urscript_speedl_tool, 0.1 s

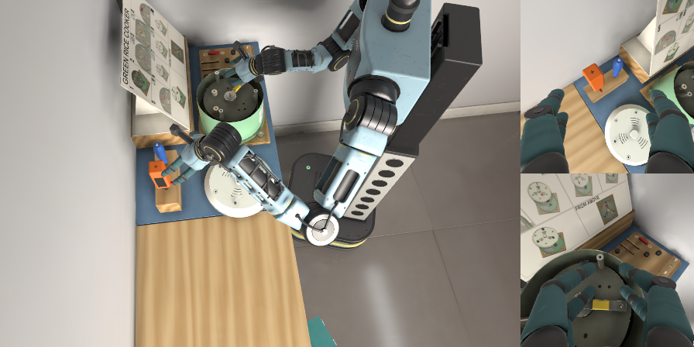R -75 1001 846, -60 69 41, 57 0 82, 30, tips 19 -23 131, 19 23 131, -19 26 132, -19 -25 132. L -180 892 469, -51 82 27, 46 0 89, 112, tips 19 66 131, 19 -66 131, -19 -66 131, -19 66 131. Base. Camera 1971, 2 90 43, 100 -2 0

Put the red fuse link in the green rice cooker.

speedl(in_tool([0.129, 0.141, 0.123, 0.36, -0.03, -0.31]), a=5) # right
rq_move(190) # right
set_thumb([0.000, 0.000, 0.000]) # right
set_index([0.000, 0.000, 0.000]) # right
set_middle([0.000, 0.000, 0.000]) # right
set_ring([0.000, 0.011, -0.006]) # right
speedl(in_tool([0.000, 0.000, 0.000, 0.00, 0.00, 0.00]), a=5) # left
rq_move(0) # left
set_thumb([0.000, 0.000, 0.000]) # left
set_index([0.000, 0.000, 0.000]) # left
set_middle([0.000, 0.000, 0.000]) # left
set_ring([0.000, 0.000, 0.000]) # left
set_base([0.000, 0.000, 0.00])
